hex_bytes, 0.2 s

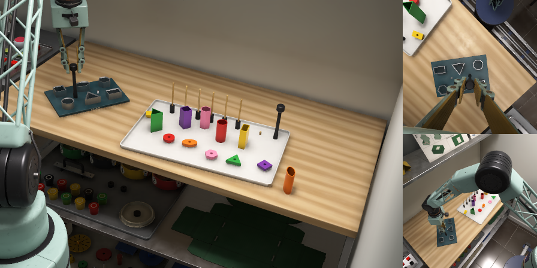R -390 989 1787, 0 100 0, -97 0 -24, 26. Base. Camera 1987, 4 57 82, 100 -7 0

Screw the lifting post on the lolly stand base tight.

80B7FE800802802811FFC800800800
